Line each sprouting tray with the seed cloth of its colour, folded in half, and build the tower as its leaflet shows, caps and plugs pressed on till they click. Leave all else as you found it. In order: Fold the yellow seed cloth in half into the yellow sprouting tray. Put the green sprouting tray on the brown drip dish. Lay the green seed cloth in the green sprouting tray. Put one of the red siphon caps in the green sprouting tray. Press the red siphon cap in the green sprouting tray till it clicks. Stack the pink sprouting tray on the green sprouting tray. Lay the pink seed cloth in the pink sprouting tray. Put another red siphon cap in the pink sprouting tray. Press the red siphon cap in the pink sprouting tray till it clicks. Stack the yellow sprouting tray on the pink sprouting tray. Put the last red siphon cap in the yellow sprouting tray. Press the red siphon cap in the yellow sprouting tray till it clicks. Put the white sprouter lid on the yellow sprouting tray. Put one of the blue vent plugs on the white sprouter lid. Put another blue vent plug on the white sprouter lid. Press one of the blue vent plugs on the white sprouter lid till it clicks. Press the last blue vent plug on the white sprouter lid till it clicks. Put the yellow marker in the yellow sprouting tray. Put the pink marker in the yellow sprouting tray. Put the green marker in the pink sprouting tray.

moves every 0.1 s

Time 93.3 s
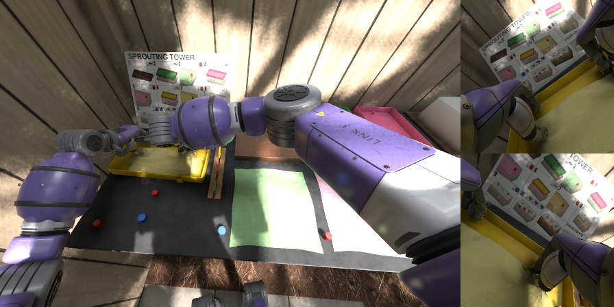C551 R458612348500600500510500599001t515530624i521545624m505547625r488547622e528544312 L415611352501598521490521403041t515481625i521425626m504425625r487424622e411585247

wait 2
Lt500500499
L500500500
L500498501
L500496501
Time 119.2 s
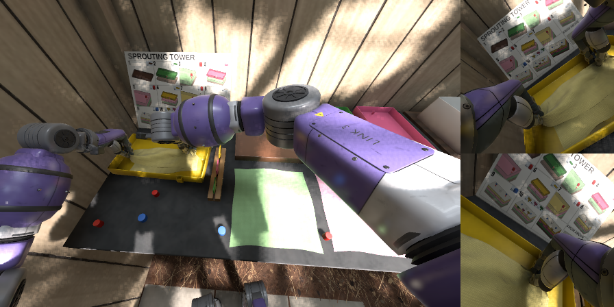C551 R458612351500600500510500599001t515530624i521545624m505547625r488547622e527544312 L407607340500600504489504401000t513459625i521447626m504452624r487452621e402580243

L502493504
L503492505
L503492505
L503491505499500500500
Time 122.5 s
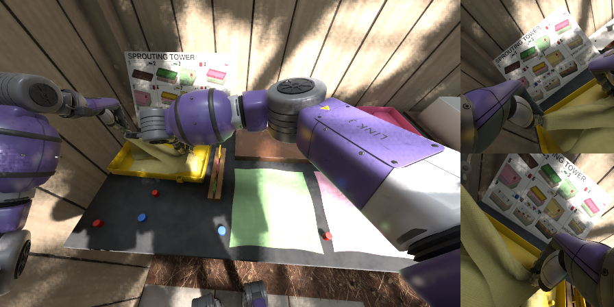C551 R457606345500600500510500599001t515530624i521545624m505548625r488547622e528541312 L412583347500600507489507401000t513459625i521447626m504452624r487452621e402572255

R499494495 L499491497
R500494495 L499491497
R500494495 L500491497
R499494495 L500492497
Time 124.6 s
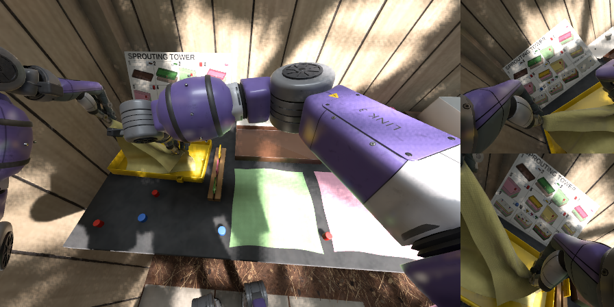C551 R456596337500600501510499599002t515530624i521545624m505548625r488547622e529535313 L412569343500600507490507401000t513459625i521447626m504452624r487452621e399567257

R500500501 L501500508
L501500508
L501501508
R500500500499500499500 L502501508
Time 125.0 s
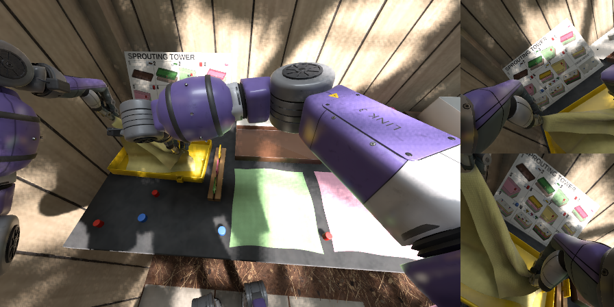C551 R456596338500600500510500599002t515530624i521545624m505548625r488547622e529535313 L412569347500600507490507401000t513459625i521447626m504452624r487452621e400566259

R500500501 L501500508500500499500
L501500508
R500501501 L501503507
R500502502 L501506506
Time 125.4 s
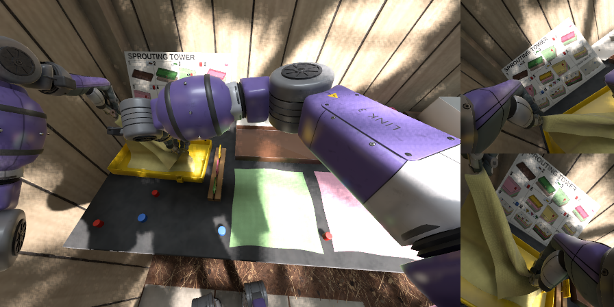C551 R456596338501600500510500599002t515530624i521545624m505548625r488547622e528535313 L413570350501600507490507401000t513459625i521447626m504452624r487452621e402565262

R501502503 L500507506
R501502503 L500507506
R500502502 L501507506
R500502502 L501507506
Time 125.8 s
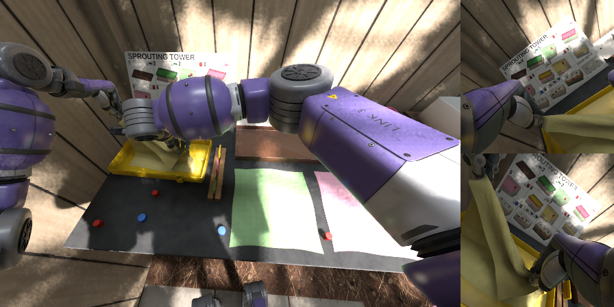C551 R456597339501600500510500599002t515530624i521545624m505548625r488547622e528536313 L413573353501600507490507401000t513459625i521447626m504452624r487452621e403566263

R500502502 L500507505
R500503503 L500507505
R500502503 L501507506
R500502502 L501507506
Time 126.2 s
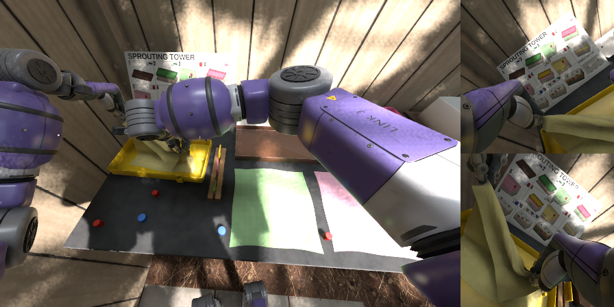C551 R456597340501600500510500599002t515530624i521545624m505548625r488547622e528536313 L413576355501600507490507401000t513459625i521447626m504452624r487452621e404566264

R501502502 L500507505
R501502503 L500507505
R500502503 L501507506
R500503503 L501508505
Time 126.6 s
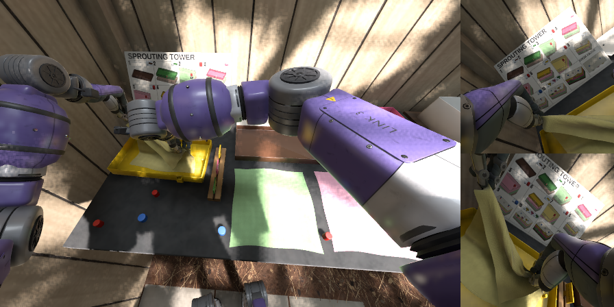C551 R456599341501600500510500599002t515530624i521545624m505548625r488547622e528537313 L413580357501600507490507401000t513459625i521447626m504452624r487452621e406567264

R500503503 L501508505
R501502503 L501509505
R500502503 L500508505
R500503503 L500508505
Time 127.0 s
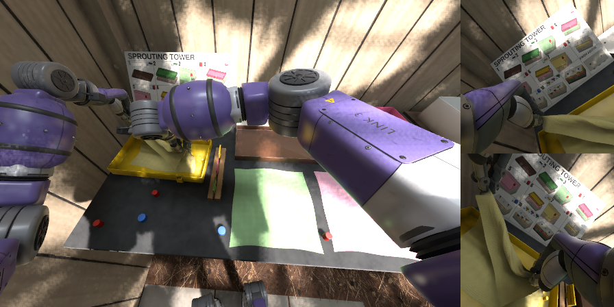C551 R457600343501600500510500599002t515530624i521545624m505548625r488547622e528538313 L414583360501600507490507401000t513459625i521447626m504452624r487452621e407568265

R500503503 L500508505
R501502503 L501508504
R501502503 L501508505
R501503503 L501509505
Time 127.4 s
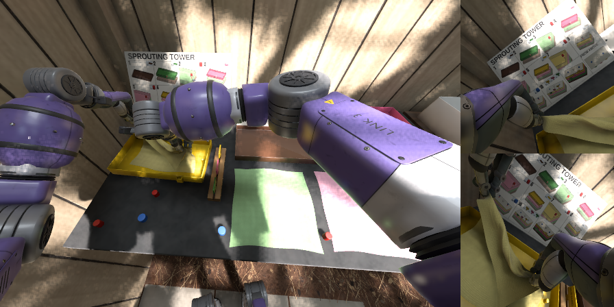C551 R457601344501600500510500599002t515530624i521545624m505548625r488547622e528538313 L414586362501600507490507401000t513459625i521447626m504452624r487452621e408568266

R500503502 L500508505
R500503502 L500508504
L500505503
hold
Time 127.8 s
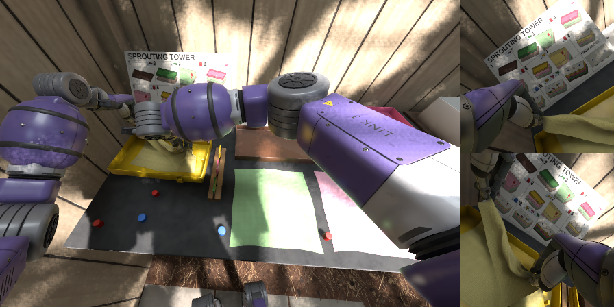C551 R457602345501600500510500599002t515530624i521545624m505548625r488547622e528539313 L414590363501600507490507401000t513459625i521447626m504452624r487452621e409569267

hold
hold
R500499500 L500500496
R500499499 L499501493
R500499498 L499502491
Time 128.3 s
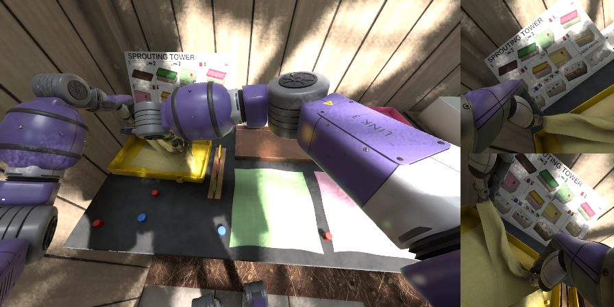C551 R457602345501600500510500599002t515530624i521545624m505548625r488547622e528539313 L414590362501600507490508401000t513459625i521447626m504452624r487452621e409569265

R500499498 L499502491
R500498498500500501500 L499502492
R499498498 L499502492
R499499498 L499501492
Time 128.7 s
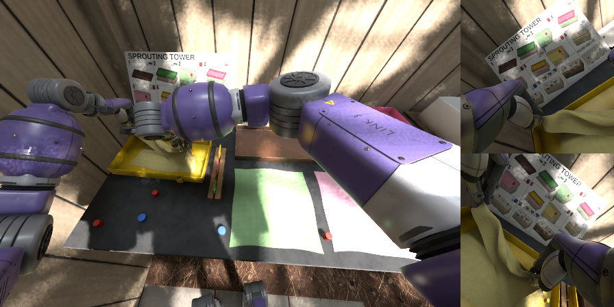C551 R457601344500600500510500599002t515530624i521545624m505548625r488547622e529539313 L413591358501600508490508401000t513459625i521447626m504452624r487452621e407571262

R499499498 L499502491
R500499498 L499502492
R500498498 L499502492499501501500
R500498498 L499502492
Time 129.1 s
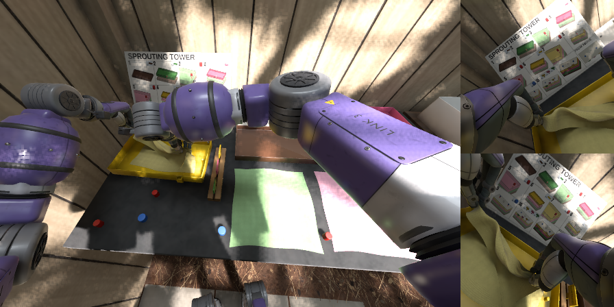C551 R457600343500600500510500599002t515530624i521545624m505548625r488547622e529538313 L413591354500600507490507401000t513459625i521447626m504452624r487452621e406573259

R500499498 L499502492
R500499498 L499503492
R500498497 L499505492499500500500
R500497496 L499505493498500500500
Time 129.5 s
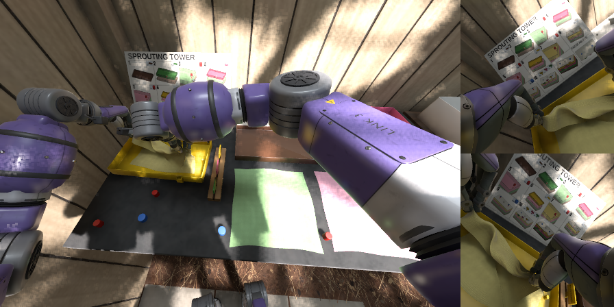C551 R457600342500600500510500599002t515530624i521545624m505548625r488547622e529538313 L413593351500600507489507401000t513459625i521447626m504452624r487452621e404574256

R499497496 L499506493
R499498497 L499506493499500500500
R499498497 L499505492498500500500
R500498497e500494501 L499505493
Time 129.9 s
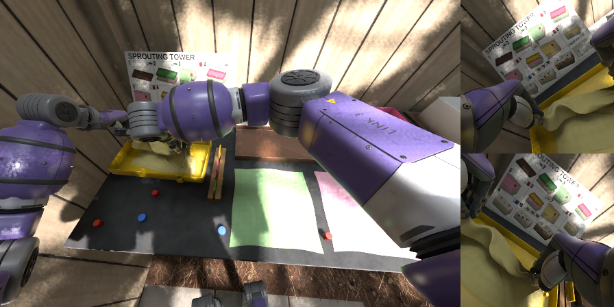C551 R456599340500600500510500599002t515530624i521545624m505548625r488547622e529538313 L412595348500600504489504401000t513459625i521447626m504452624r487452621e404575253

R500498496e500494501 L499506493498500500500
R499497496e500498500 L499506493
R499497497 L499505493499500500500
R500498497 L499505492498500500500
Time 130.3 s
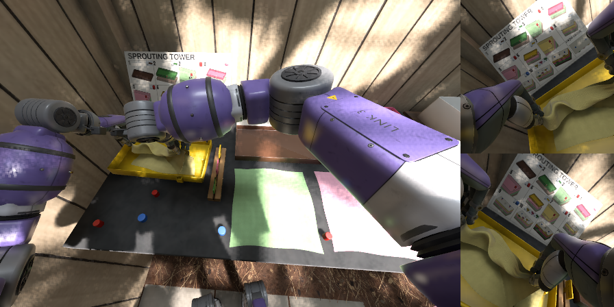C551 R456597339500600500510500599002t515530624i521545624m505548625r488547622e529536313 L412597345500600502489502401000t513459625i521447626m504452624r487452621e403576251

R500498496 L499506492
R500498497 L499506494498500500500
R500498497 L499506495
R500498497 L499507495499500500500
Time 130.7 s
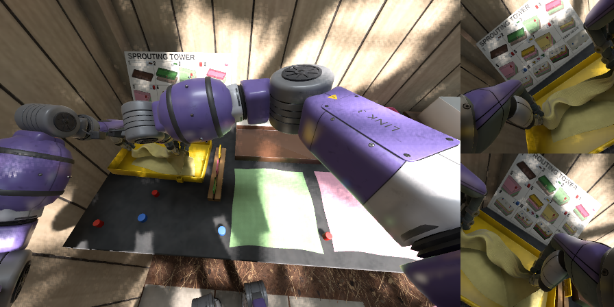C551 R456597338500600500510500599002t515530624i521545624m505548625r488547622e529536313 L411600342500600499489499401000t513459625i521447626m504452624r487452621e402577249

R499498497 L499507495499500500500
R499498497 L499507495498500500500
R500498497 L499507496
R500499497 L499508496498500500500
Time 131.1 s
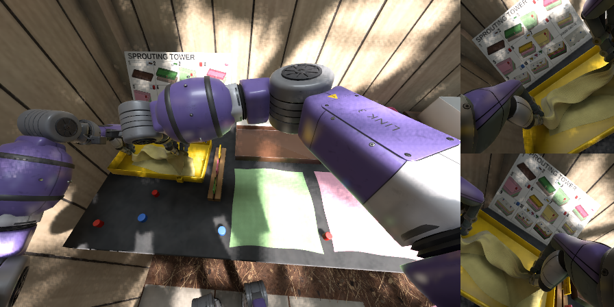C551 R456596336500600500510500599002t515530624i521545624m505548625r488547622e528536313 L411603339500600497489497401000t513459625i521447626m504452624r487452621e402578247

R500499497 L499507495
R499498496 L500507495499500500500
R499498497 L500506496499500500500
L499504497
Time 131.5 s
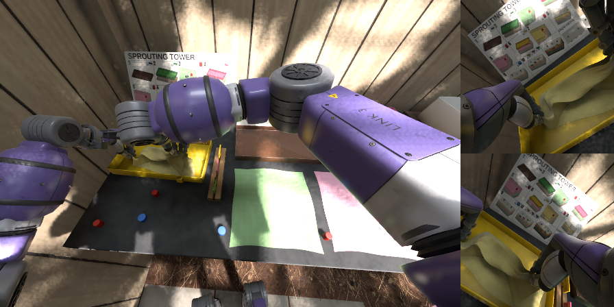C551 R456595335500600500510500599002t515530624i521545624m505548625r488547622e528536313 L411606337500600495489495401000t513459625i521447626m504452624r487452621e402578245

hold
hold
hold
L500495502501500500500
R500500501 L500489504502500500500
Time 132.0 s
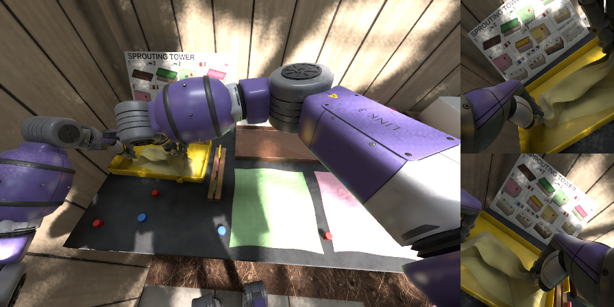C551 R456595335500600500510500599002t515530624i521545624m505548625r488547622e528536313 L411606337500600496489496401000t513459625i521447626m504452624r487452621e402578245

R500500501501500500500 L500487505503500500500
R500500501 L500487504504500500500
R500500501 L500487504504500500500
R499500502 L500487505503500500500
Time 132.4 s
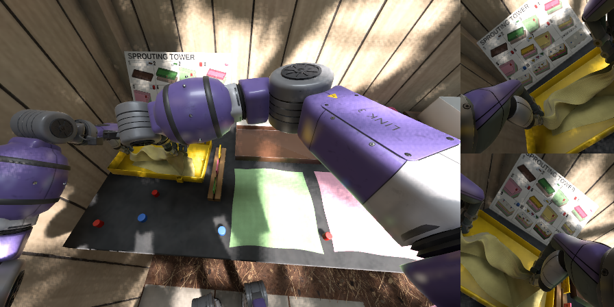C551 R456595335500600501510499599002t515530624i521545624m505548625r488547622e528536313 L411600339500600501489501401000t513459625i521447626m504452624r487452621e401577246

R499500502 L500488505503499500500
L500488504503499500500
R500500501 L500488504503500500500
L500488504503500500500
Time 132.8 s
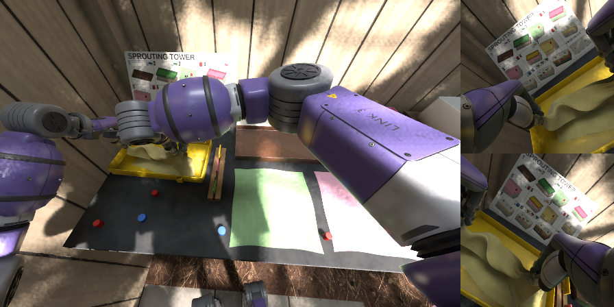C551 R455595336500600501510499599002t515530624i521545624m505548625r488547622e528536313 L410595341500600505490505401000t513459625i521447626m504452624r487452621e401576247

R500500502 L500487504
R499500503 L500487503
R499500503 L500488502
R500500502 L500488501
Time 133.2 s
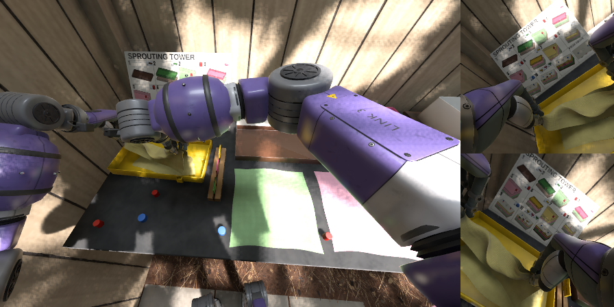C551 R455595337500600501510500599002t515530624i521545624m505548625r488547622e528536313 L410590343500600507490507401000t513459625i521447626m504452624r487452621e400574249

R500500502 L500487502
R500501503 L500487502
R500501503 L500488502
R500500503 L499488502
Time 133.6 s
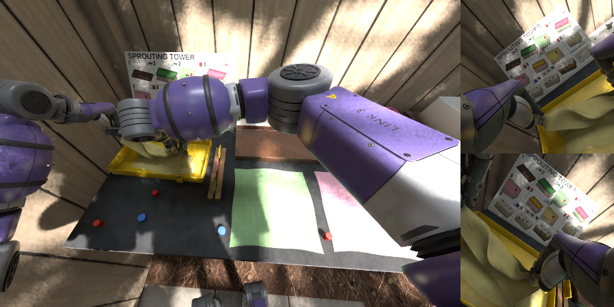C551 R455595338500600500510500599002t515530624i521545624m505548625r488547622e528536313 L410584344500600507490507401000t513459625i521447626m504452624r487452621e400572252

R500500503 L499487502
R499500502 L500487502
R499501502 L500488502
R500501502 L500487502
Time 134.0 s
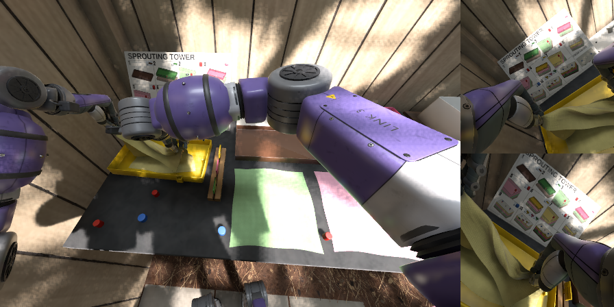C551 R455595339500600501510500599002t515530624i521545624m505548625r488547622e528536313 L410578344500600507490507401000t513459625i521447626m504452624r487452621e400569254

R500500503 L500487502
R500500503 L500487502
R499500502 L500488502
R499501502 L499488502
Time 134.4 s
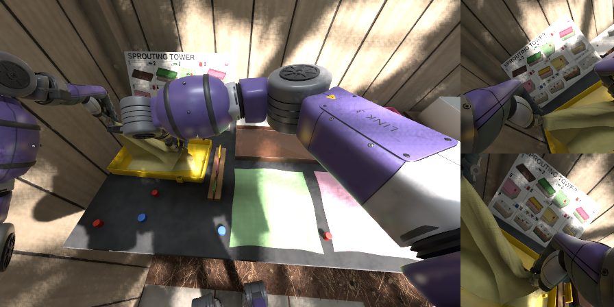C551 R455595340500600500510500599002t515530624i521545624m505548625r488547622e527536313 L410573345500600507490507401000t513459625i521447626m504452624r487452621e399567257

R500501503 L499487502
R500500503 L500488502
L500493501
R500500500
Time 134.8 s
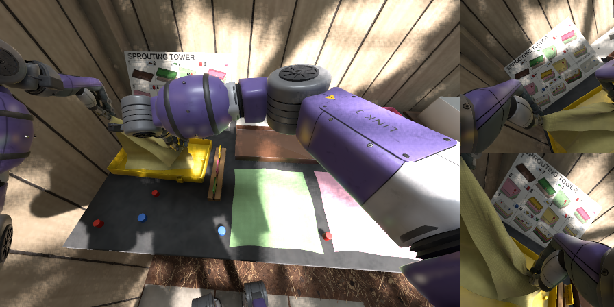C551 R455596341500600500510500599002t515530624i521545624m505548625r488547622e527536313 L410568346500600507490507401000t513459625i521447626m504452624r487452621e399564259

hold
hold
hold
hold
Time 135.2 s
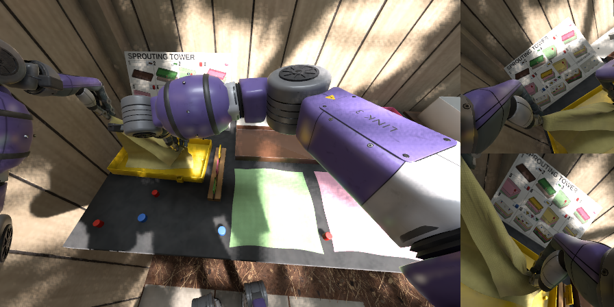C551 R455596341500600501510499599002t515530624i521545624m505548625r488547622e527536313 L410568346500600507490507401000t513459625i521447626m504452624r487452621e399564259

hold
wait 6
R500503502 L502501501
R501507505 L503502502
R501509506 L504503502500500499500
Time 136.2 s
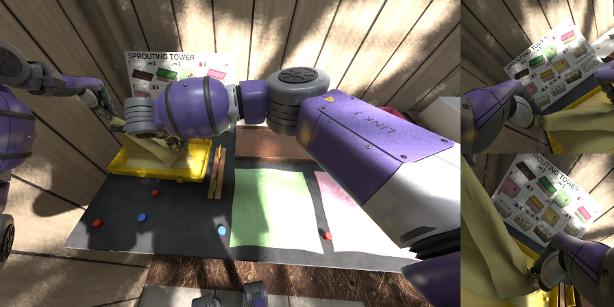C551 R455598342500600500510500599002t515530624i521545624m505548625r488547622e527537313 L411569347500600507490507401000t513459625i521447626m504452624r487452621e400565259

R501508507 L504503502
R501508506 L504503502
R501509506e499502499 L504502502501501500500
R501509506e498501499 L504502502
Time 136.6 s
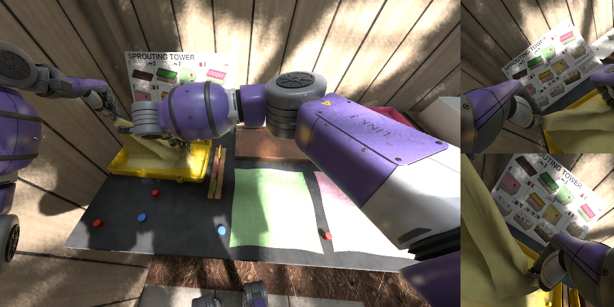C551 R455601345500600501510499599002t515530624i521545624m505548625r488547622e527539312 L413570347500600507489507401000t513459625i521447626m504452624r487452621e400566260

R500508506 L503503502
R501508505 L503504502
R501507505 L503504502
R501508505 L503504501
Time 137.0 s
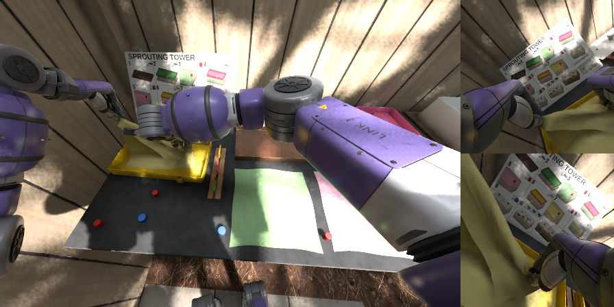C551 R456605348500600500510500599002t515530624i521545624m505548625r488547622e527540312 L414572348501600508489508401000t513459625i521447626m504452624r487452621e401566260

R500508504 L503504501
R500507504 L503505501
R501507505 L503505502
R501508505 L503504502
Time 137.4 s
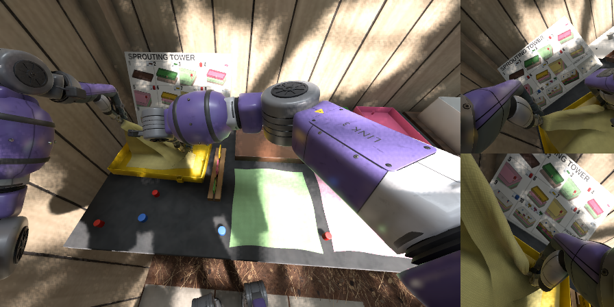C551 R456608350500600500510500599002t515530624i521545624m505548625r488547622e526542312 L415574349500600507489508401000t513459625i521447626m504452624r487452621e402567260

R501508504 L503504502
R501507504 L503504501
R500507504 L503504501
R500505503
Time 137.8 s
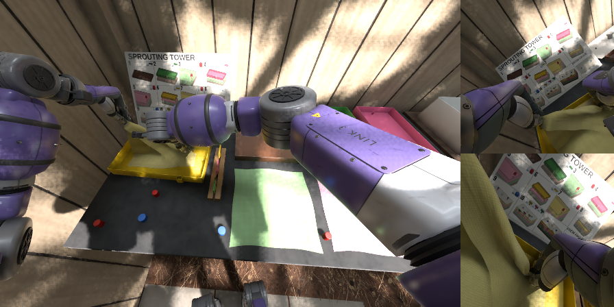C551 R456611351500600500510500599002t515530624i521545624m505548625r488547622e526544311 L417576350501600508489508401000t513459625i521447626m504452624r487452621e403568260

hold
L499500500
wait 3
L500503503
R500500500499500499500 L499506507
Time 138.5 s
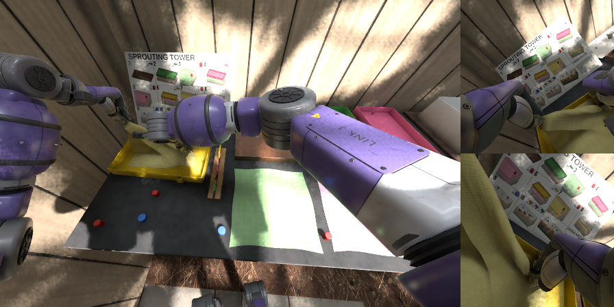C551 R456611352500600501510500599002t515530624i521545624m505548625r488547622e526544311 L416576350500600508489508401000t513459625i521447626m504452624r487452621e403569260

L498508509
L499507508
L499508507
L499508508
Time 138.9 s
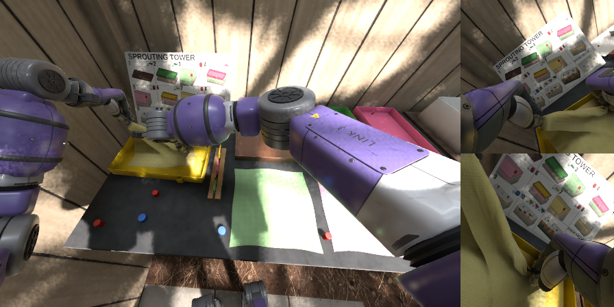C551 R456611351501600500510500599002t515530624i521545624m505548625r488547622e525544311 L416580354501600507489507401000t513459625i521447626m504452624r487452621e404569262

L499508508
L498508508
L498507508500499500500
R499500500 L499507508
